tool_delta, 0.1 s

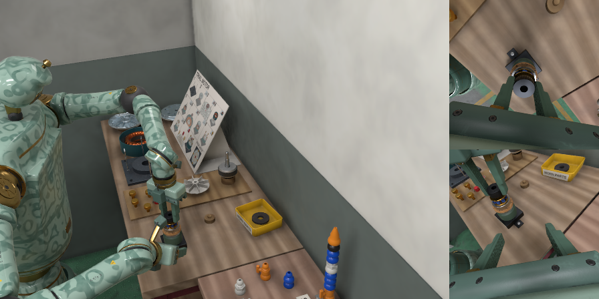R -192 869 957, 24 60 76, 95 0 -30, 74. L -202 860 1094, 1 100 1, 84 0 -54, 34. Camera 973, -2 50 86, 100 4 0

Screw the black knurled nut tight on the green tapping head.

R499500500 L499503497500501557467
